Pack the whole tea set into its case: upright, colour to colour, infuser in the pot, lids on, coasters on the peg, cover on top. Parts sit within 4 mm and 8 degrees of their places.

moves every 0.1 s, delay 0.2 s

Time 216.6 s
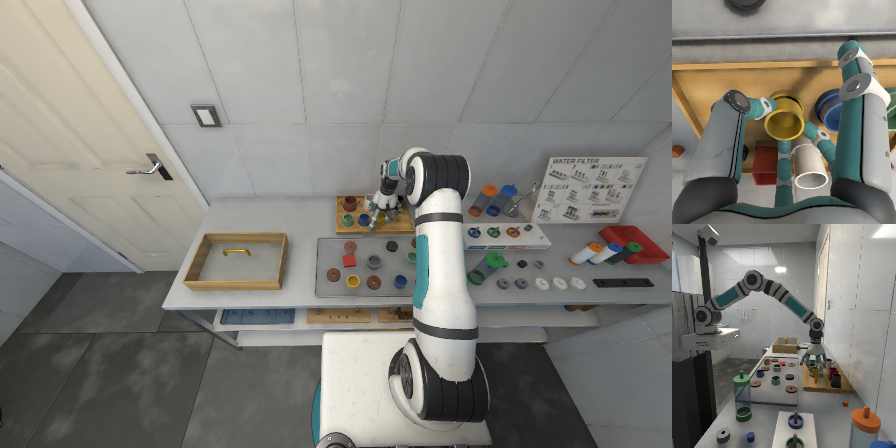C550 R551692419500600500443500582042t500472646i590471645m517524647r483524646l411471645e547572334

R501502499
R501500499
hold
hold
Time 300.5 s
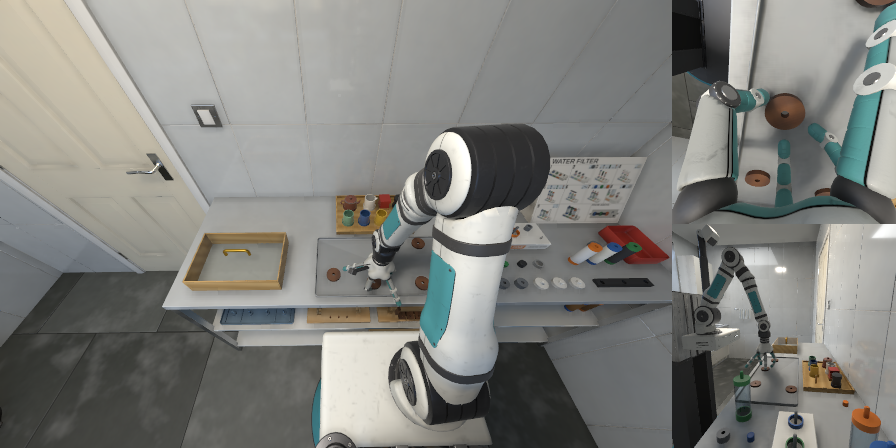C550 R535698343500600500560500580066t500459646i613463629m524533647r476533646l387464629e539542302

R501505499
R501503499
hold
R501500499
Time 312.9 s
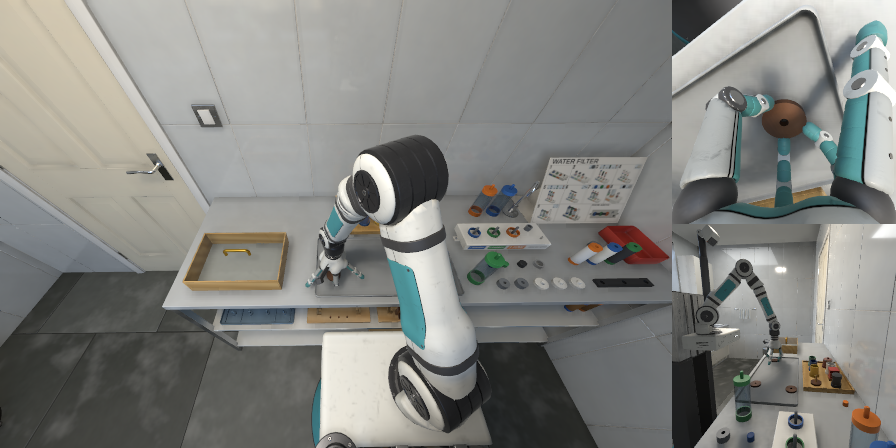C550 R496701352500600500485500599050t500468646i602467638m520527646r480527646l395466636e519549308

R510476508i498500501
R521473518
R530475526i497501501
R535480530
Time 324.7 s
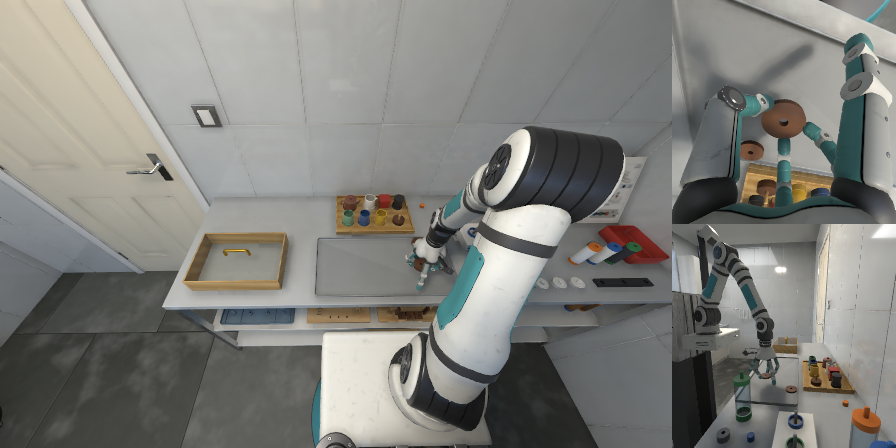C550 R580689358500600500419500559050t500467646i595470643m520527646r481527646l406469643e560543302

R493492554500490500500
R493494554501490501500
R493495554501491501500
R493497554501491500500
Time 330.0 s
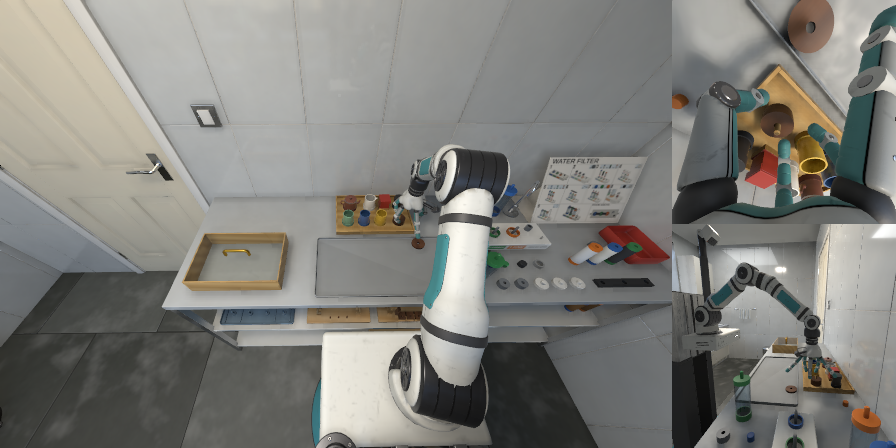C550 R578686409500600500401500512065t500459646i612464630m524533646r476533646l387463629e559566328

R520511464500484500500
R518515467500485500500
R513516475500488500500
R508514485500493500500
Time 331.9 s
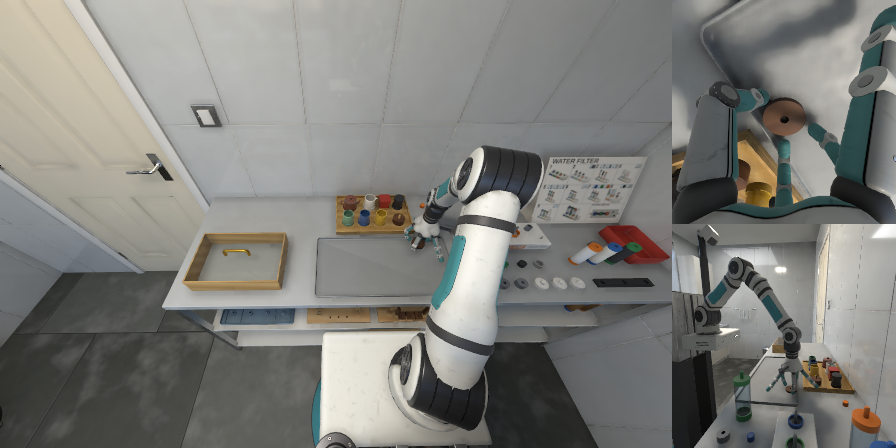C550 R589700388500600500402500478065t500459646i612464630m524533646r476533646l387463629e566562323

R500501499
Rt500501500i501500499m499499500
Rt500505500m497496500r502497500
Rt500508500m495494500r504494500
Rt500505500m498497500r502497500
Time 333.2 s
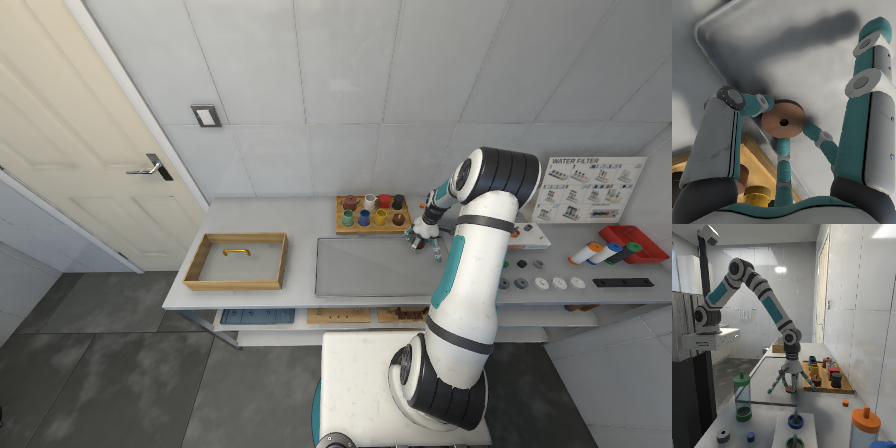C550 R589701388500600500403500477050t500467646i604466636m520527646r480527646l395466636e566563324

R499478501500501500500
R495469509500504500500i495502503
R490466518500509500500i494502504
R485472528500513500500
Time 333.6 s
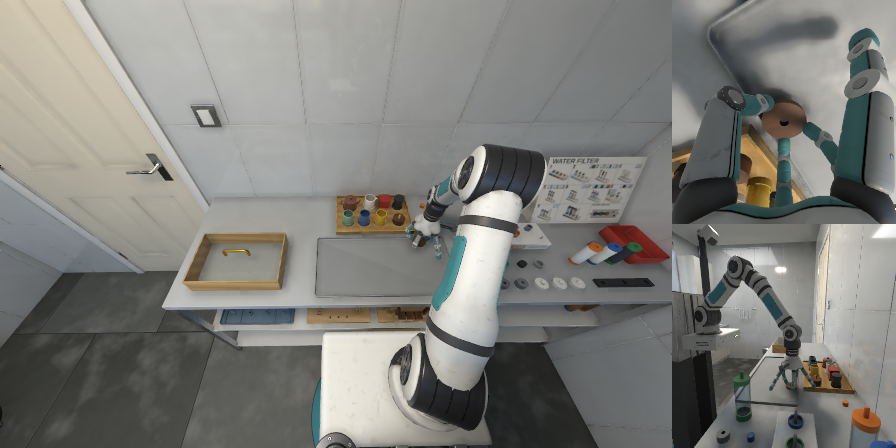C550 R589695389500600500402500479050t500467646i599468640m520527646r480527646l400468640e565561322

R481481534500516500500
R480489536500517500500
R480493535500517500500
R482496532500516500500i501500499
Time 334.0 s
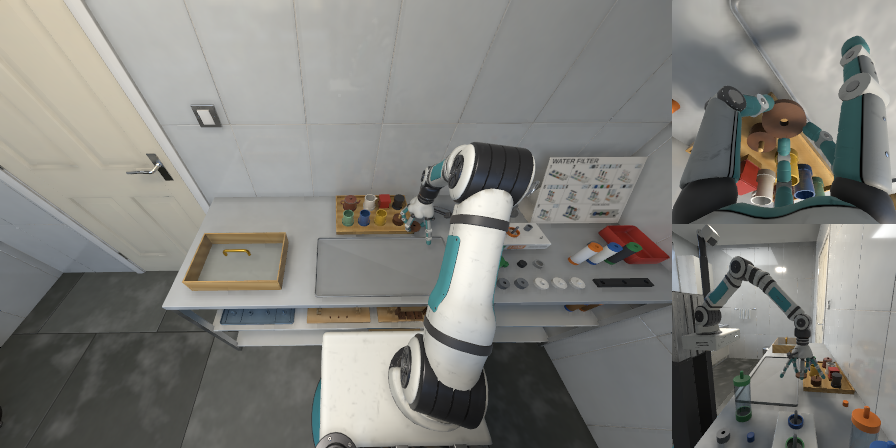C550 R582685402500600500400500499050t500467646i593470644m520527646r480527646l400468640e561560322

R484498529501514500500
R488499521501510500500
R493499513500506501500i498500501
R497499506500503501500
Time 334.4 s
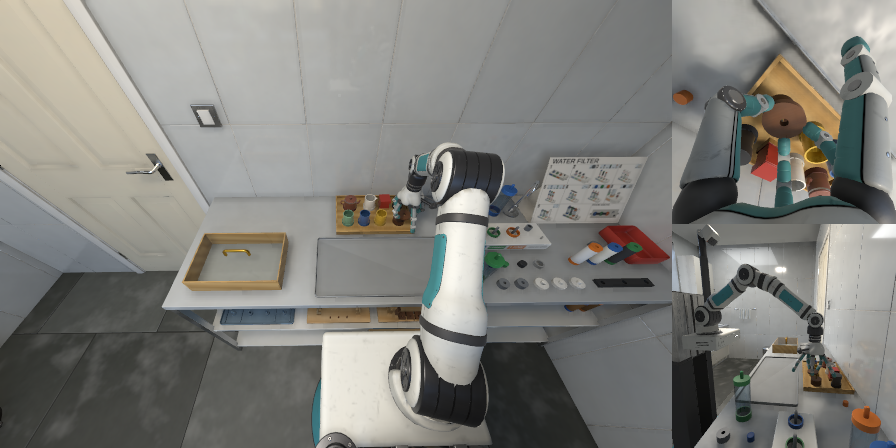C550 R575684416500600500402501522050t500467646i593470644m520527646r480527646l400468640e558568329

R499500503501502500500
R499499501
hold
hold
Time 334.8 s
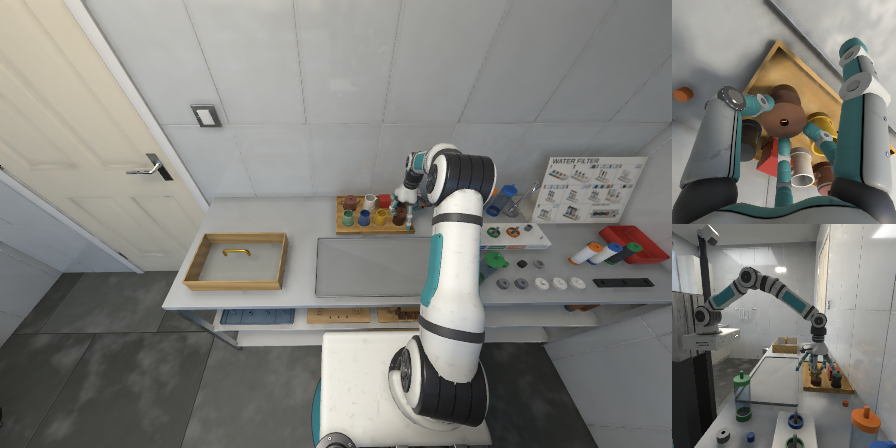C550 R573684419500600500404500527050t500467646i591470645m520527646r480527646l400468640e557570332

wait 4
R501502499
R500504500
R500506500
R500506499
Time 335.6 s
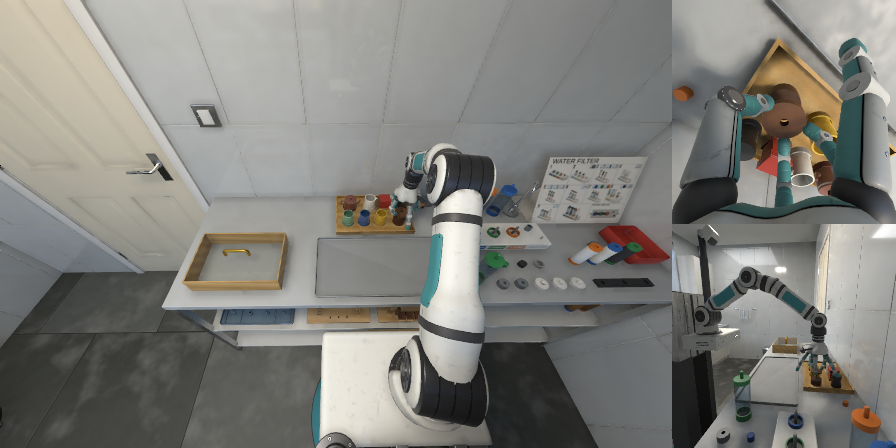C550 R573684419500600500404500526050t500467646i591470645m520527646r480527646l400468640e557571332

R501507499
R501509499
R500511499
R500512499
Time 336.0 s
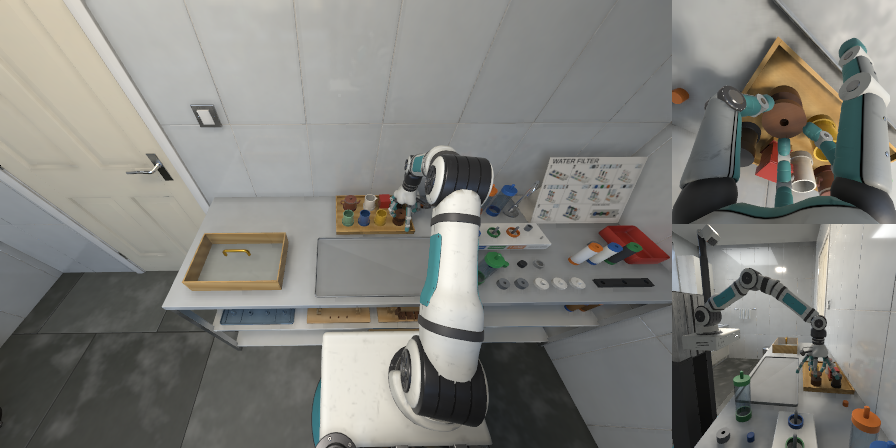C550 R573687419500600500404500526050t500467646i591470645m520527646r480527646l400468640e557572333

R500508499
R500504499
hold
hold
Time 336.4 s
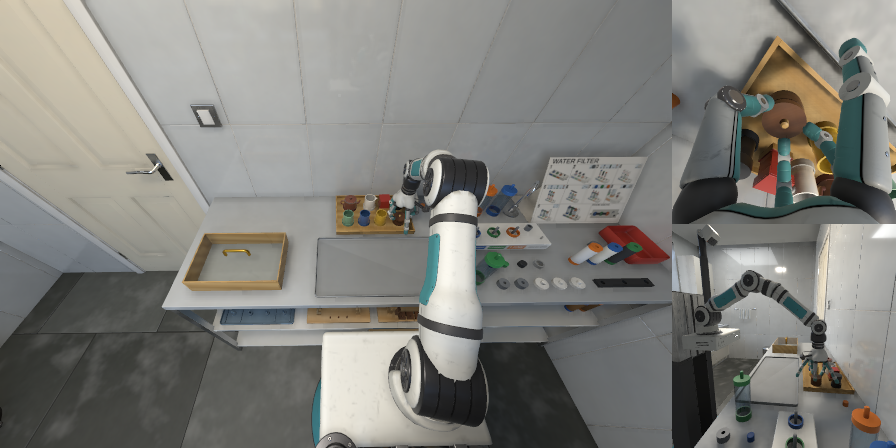C550 R573692419500600500404500526050t500467646i591470645m520527646r480527646l400468640e557575334

hold
Rt500504499m498497499r502497499
Rt500501500m500499500r500499500
Rt500499500m500501500r500501500
Rm501501500r499501500
Rt500499500m501501500r499501500
Rt500499500m501501500r499501500
Rt500496500m502503500r498503500
Rt500497500
Rt500497500i510497494l494498496
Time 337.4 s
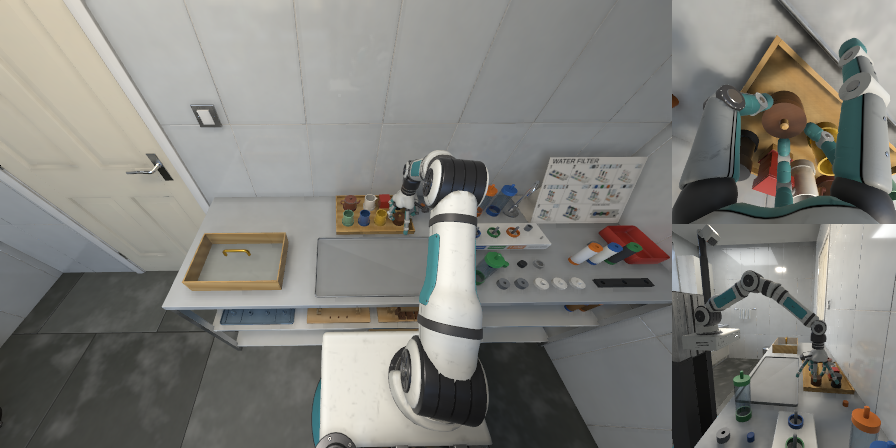C550 R573693419500600500404500526054t500465646i591470645m521529646r479529646l400468640e557575334

Rt500498500i515495490m501502500l494498495
Rt500498500i516495489r499501500
Ri511497491l490497492
Ri509497493l489497491
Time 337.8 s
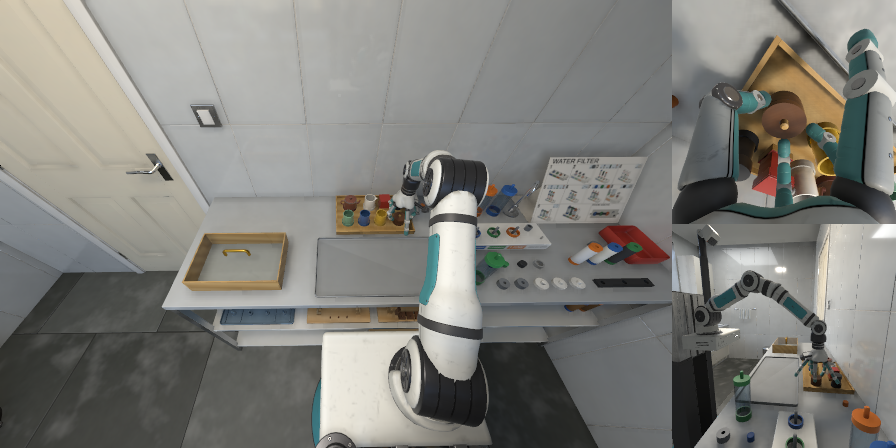C550 R573693419500600500404500526061t500461646i601467639m523531646r477531646l397467638e557575334

hold
R500493499
R500482498i502500499l498499498
R491473495500502500500i501500499
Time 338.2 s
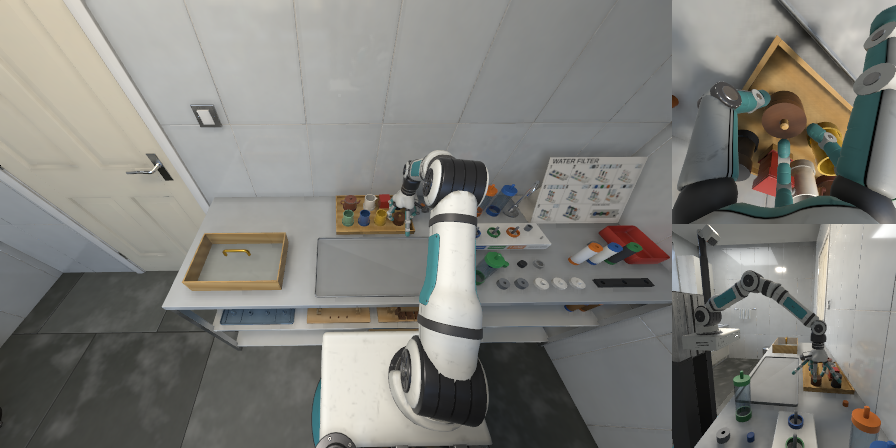C550 R573692419500600500404500526063t500460646i612464630m523532646r477532646l388464630e557575334

R475471491500506500500
R461475487500509500500t500503500m499498500r502498500
R454480484500510500500t500506500m497495500r504495500
R451485483499511500500t500509500m495492500r505493500
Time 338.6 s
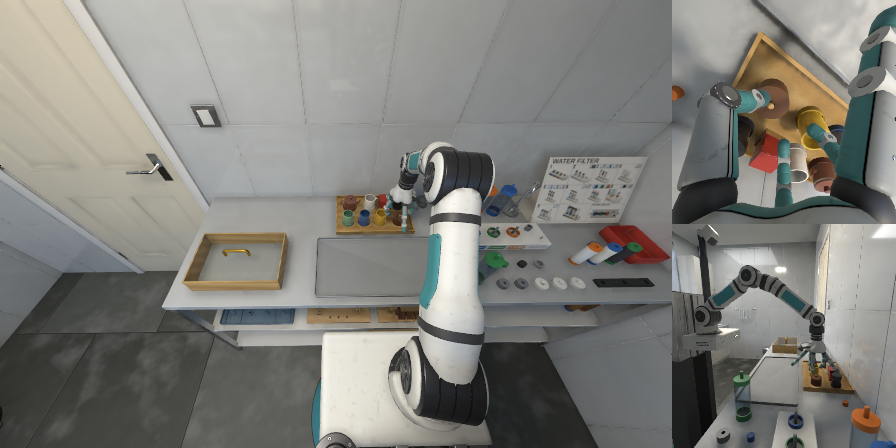C550 R566682417500600500405500532063t500460646i611464631m523532646r477532646l387463629e554568330

R450487482499511501500t500511500m494491500r506491500
R450489482500511501500t500511500m493491500r506491500
R451490482500511500500t500510500m493491500r507491500
R450492482500511500500t500502499i502499498m498498499r501498499
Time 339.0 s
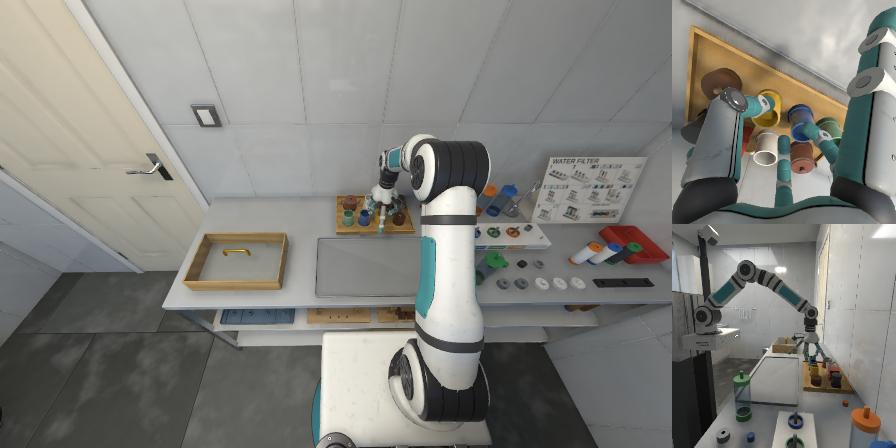C550 R544676410500600500412500547044t500471646i611464631m518524646r482525646l387463629e545559324

R450493483500511501500t500500501m500499500r500500501
R450493483500511501500t500502500m499499500r501499500
R450494482500512501500t500501500m500499500r501500500
R450494482500512501500t500505498i500500499m497496499r503496498l501500501
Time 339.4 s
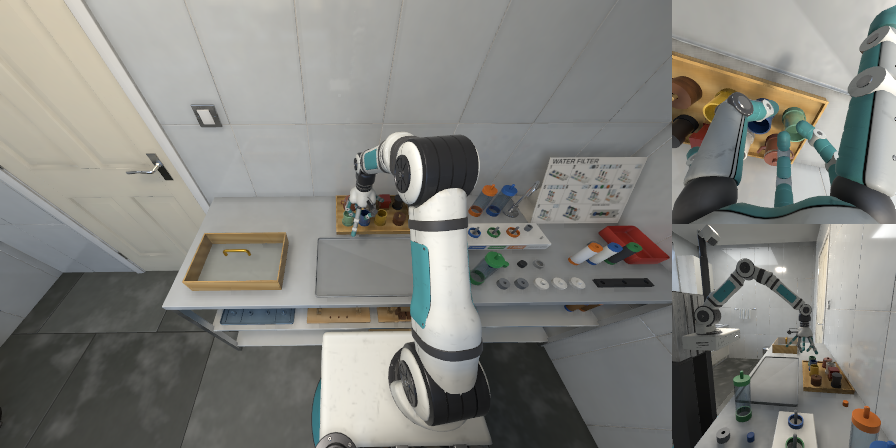C550 R522672403500600500421500562033t500476646i611464631m514520646r485520646l387463629e536554319

R451495482499511500500t500501500i501500498m499499500r501498500l500500499
R451496482499511500500t500501500m499499500r500499500l501500500
R450496482500511501500t500503499i501500499m498498499r502498499l501500501
R450496482500511501500t500500501i504499496m500499501r501499501l498499498
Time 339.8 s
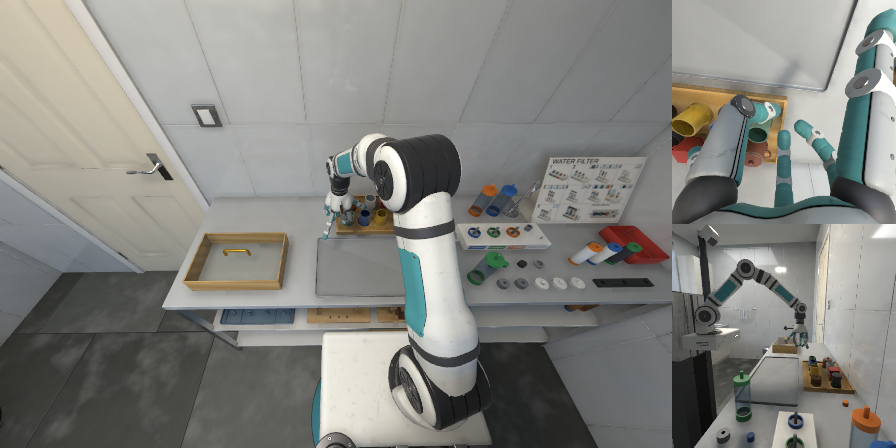C550 R500671396501600500433501574027t500479646i609465633m513517646r487518646l388464630e527552315

R450497482500511501500t500501500i504499496m499499500r501499500l497499497
R450498482500512501500t500498501m500501501r499501501l497499497
R450498482500512501500r500500501l497499497
R450498482500511500500
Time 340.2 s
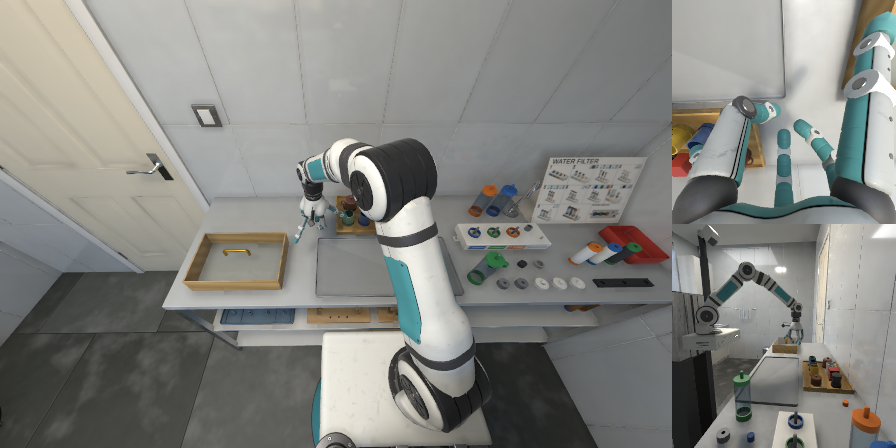C550 R477670389500600500447500585025t500480646i608465633m512517646r488517646l390464631e518553312

R450498483500511500500
R450498482500511501500r500500499
R450498482500511501500r500500499
R450499482500512501500
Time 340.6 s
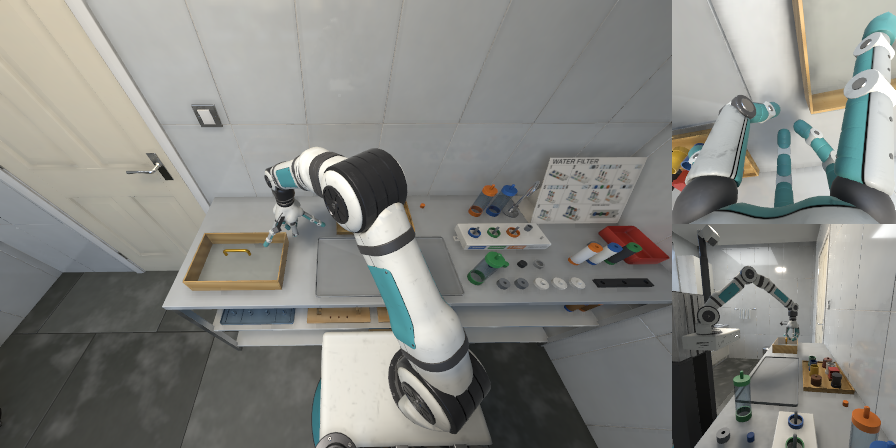C550 R455669382501600500463500593026t500479646i608465633m512517647r488517647l389464631e508556310

R450500483500512501500
R450500482500511500500
R450500482500511500500
R451500482500511501500
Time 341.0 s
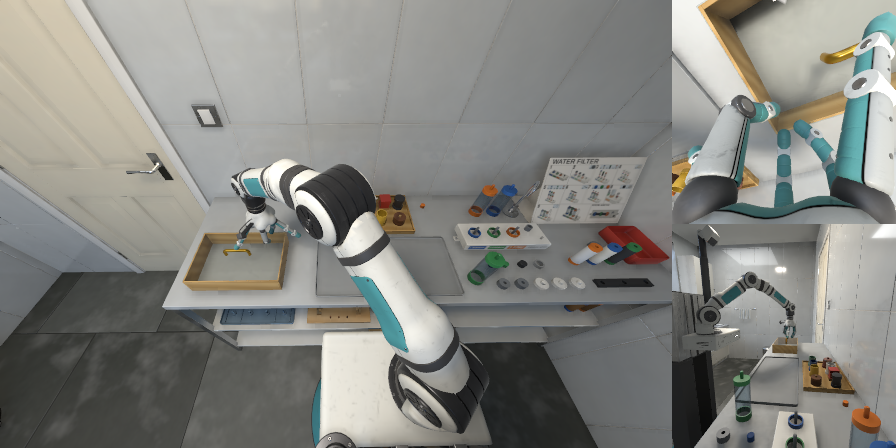C550 R433669375500600500480500598026t500479646i608465633m512517647r488517646l389464630e498562309

R454500483500510501500
R462501486500509501500
R474501490500506501500
R485500494501503501500
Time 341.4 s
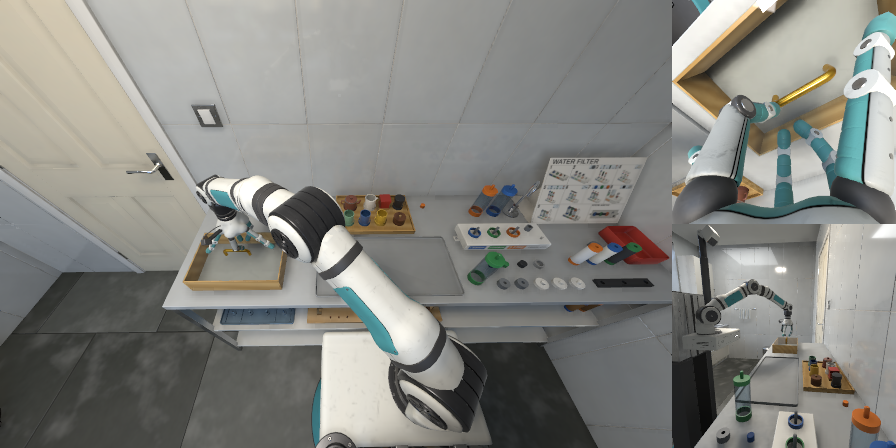C550 R411670368500600500495500600026t500479646i608465633m512517647r488517646l389464630e487571307

R493499496501502501500
R497499498500501500500
hold
R501500499
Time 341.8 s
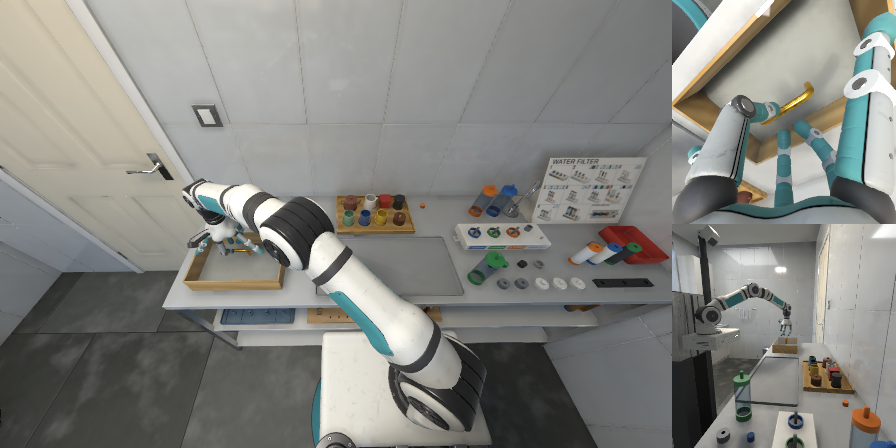C550 R405670366500600500501500600026t500479646i608465633m512517647r488517646l389464630e483576307

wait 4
R502499499
hold
R502498499
hold
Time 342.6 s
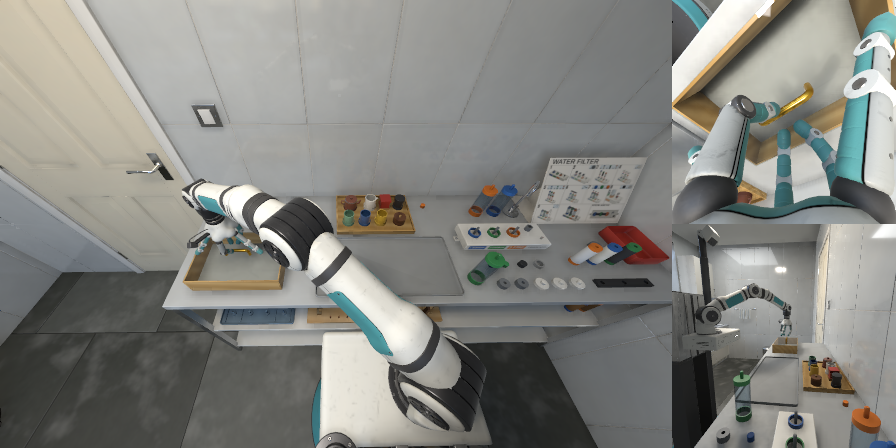C550 R405671366500600500501500600026t500479646i608465633m512517647r488517646l389464630e482577307

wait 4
R501504499
R500509499
R500513499
R501513499
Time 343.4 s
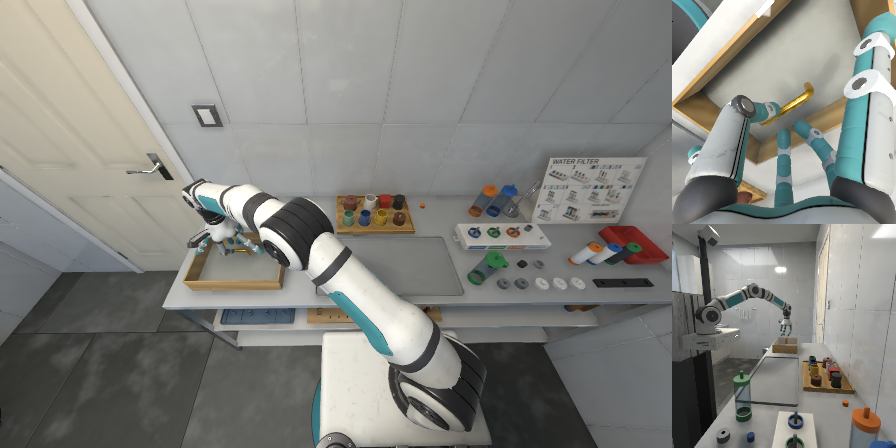C550 R405671366500600500501500600026t500479646i608465633m512517647r488517646l389464630e482577307

R502511499
R501507499
hold
hold
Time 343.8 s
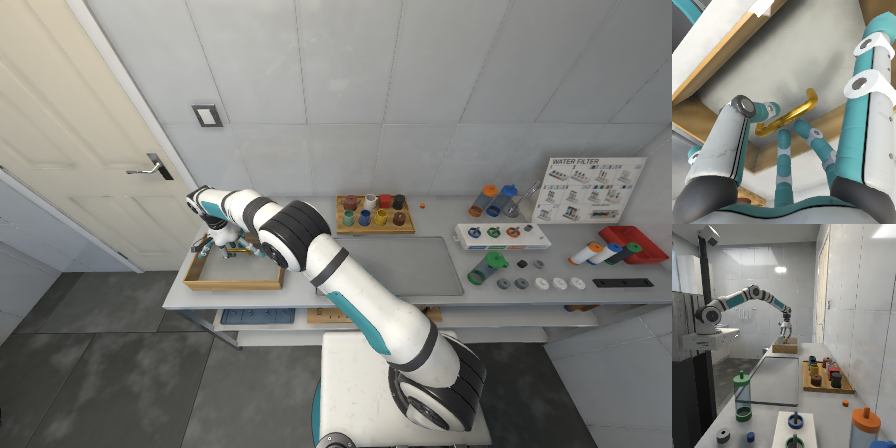C550 R405677366500600500501500600026t500479646i608465633m512517647r488517646l389464630e481580308

Rt500501500m499498500r501499500l499500499
Rt500505500m497496500r503496500
hold
Rt500505500m497495500r503496500
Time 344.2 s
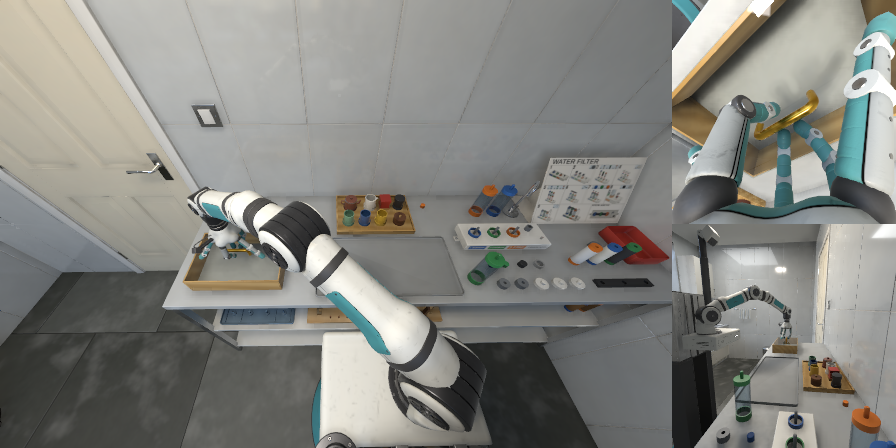C550 R405678366500600500501500600025t500479646i608465633m512517647r488517646l389464631e481580308

Rt500505500m497495500r503496500
Rt500504500m497495500r503496500
Rt500505500r503496500
Rt500503498m498496497r502497498
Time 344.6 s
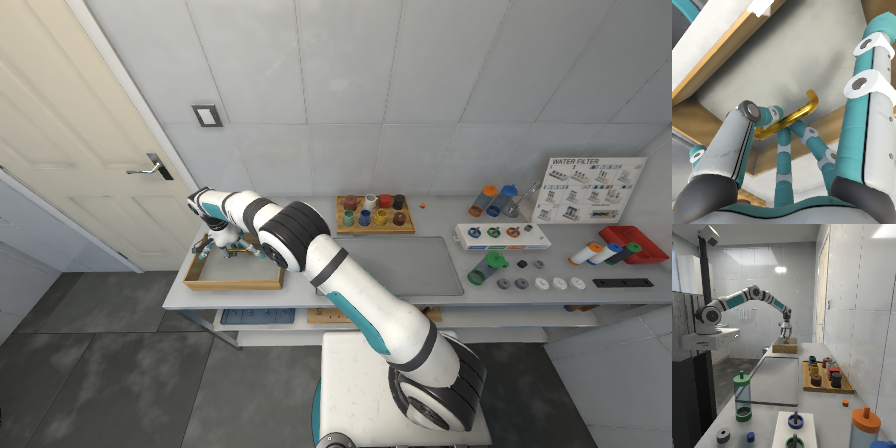C550 R405678366500600500501500600013t500486647i608465633m508512647r491513647l390464632e481580308

Rt500511493i502499498m494490493r506492494l500500499
Rt500517488i499500501m490485489r509487490l503501503
Ri496501503m491487490r508488491l506502505
Rt500517489i495502504m491486490r508487491l506502505
Ri495502504m491485489r508487490l506502504
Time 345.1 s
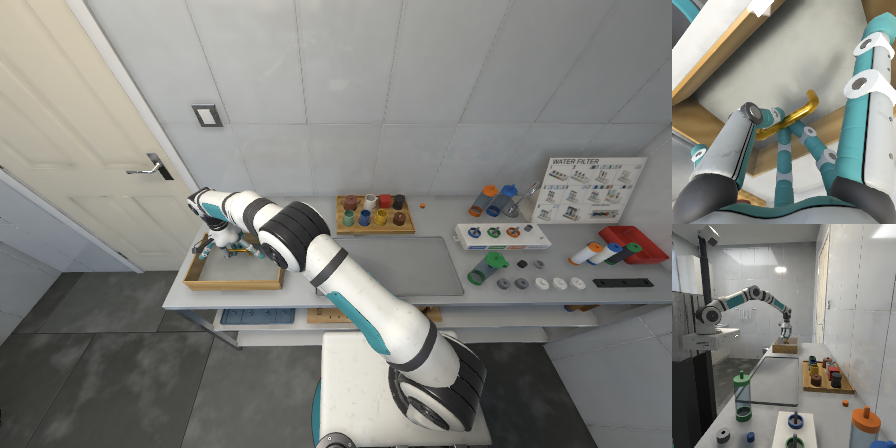C550 R405678366500600500501500600008t500488646i608465634m507510646r493511646l392465634e481580308

Rt500518488i494502504r508486490l505502503
Rl503501502
Rl506502504
Ri496501503l507502504
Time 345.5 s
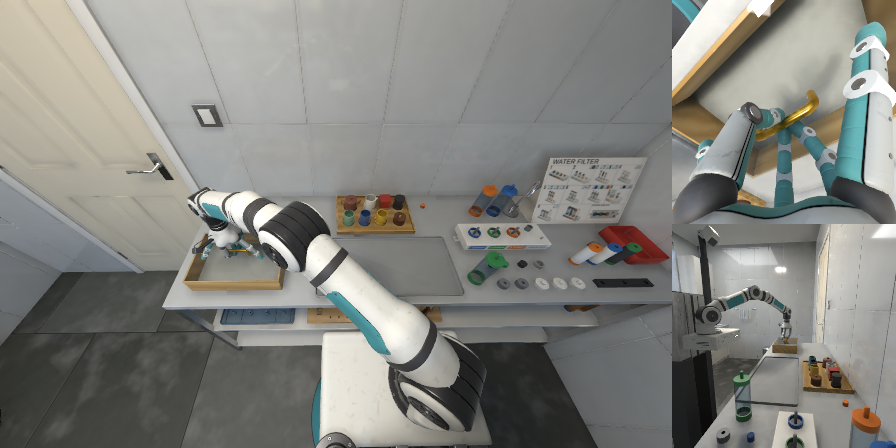C550 R405679366500600500501500600008t500488645i602467638m506510646r494510645l399467639e481580308

Ri495501503m491485489l505502503
R502496499
R504490500i500500499l503501501
R507483502i500500499
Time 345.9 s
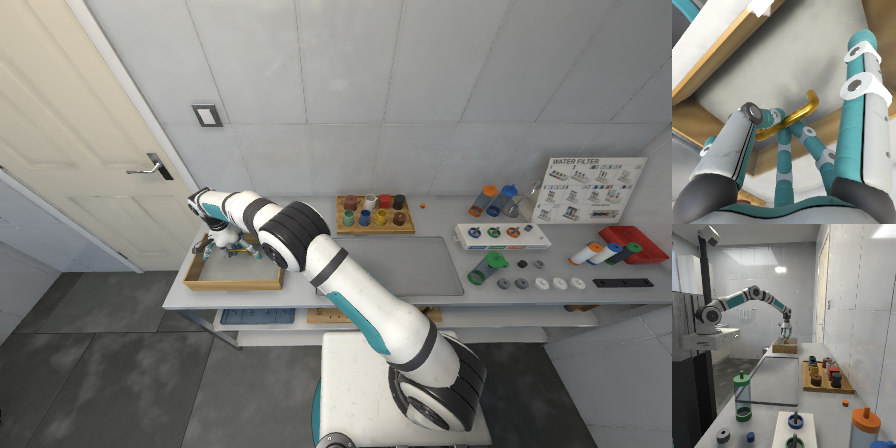C550 R405679366500600500501500600008t500488646i597469642m506510646r494510645l406469643e481580308

R515477505i499501500l503501501
R524474509i495502502l503501501
R533473514501500501500i494502503
R541475518
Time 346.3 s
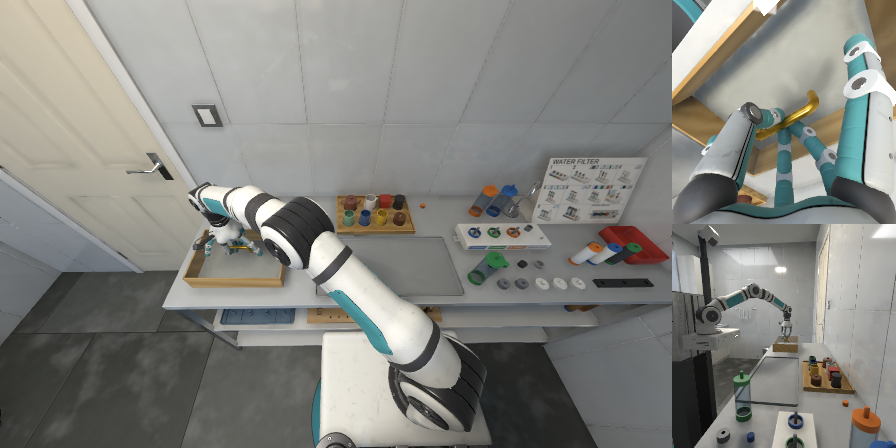C550 R408673367500600500501500600008t500488646i595469642m506510646r493510645l409471644e484576307

R546479520
R548482521
R549484521501500500500
R549485522
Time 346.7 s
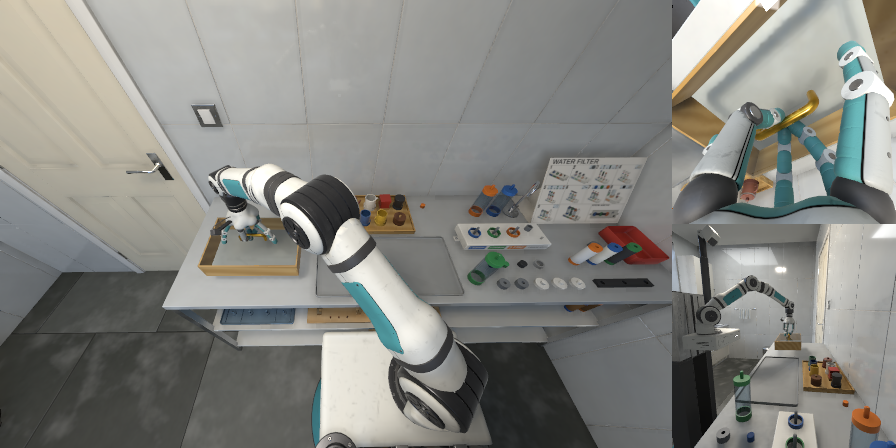C550 R424664375499600501501499600008t500488646i589471645m506510646r494510645l411471645e494565308

R549487522
R549489522t500519487m492484489r507486490
R549490522501501500500
R550491522
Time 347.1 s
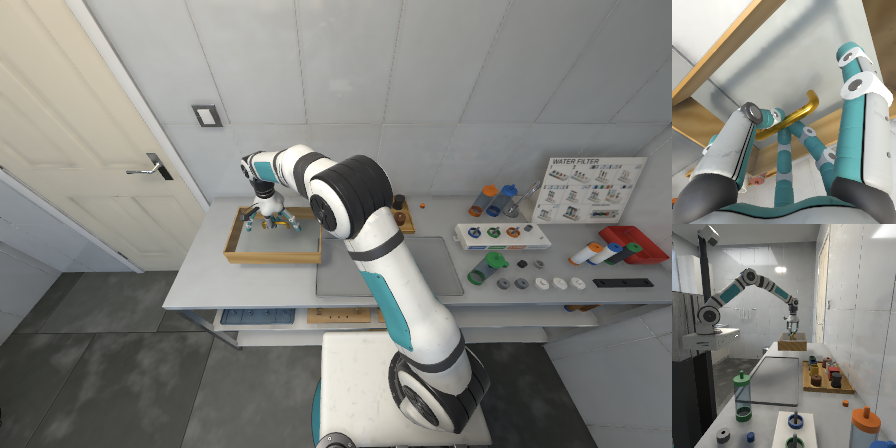C550 R445659385499600502500498600008t500488646i589471645m506510646r493510645l411471645e505557309

R550491522501500500500
R550492522
R550493522501500501500
R550494521
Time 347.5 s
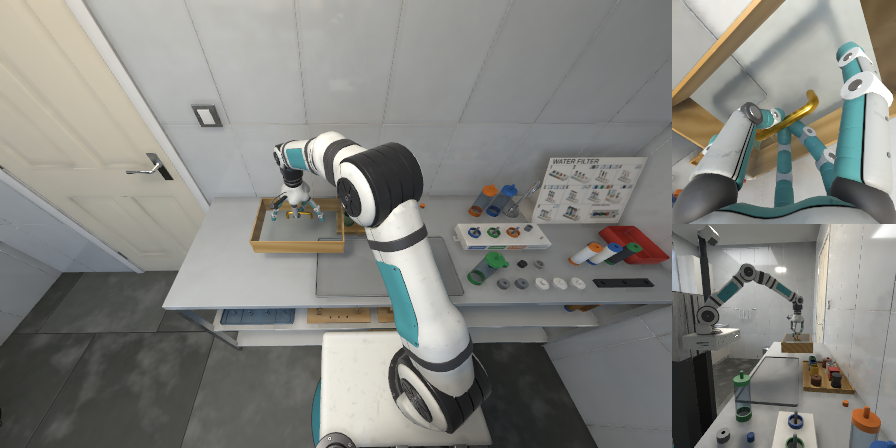C550 R467656394498600502501498600007t500488646i589471645m507510646r493510645l411471645e515553311

R550494522501500500500
R550495522
R550496522501500500500
R550497522r506485491
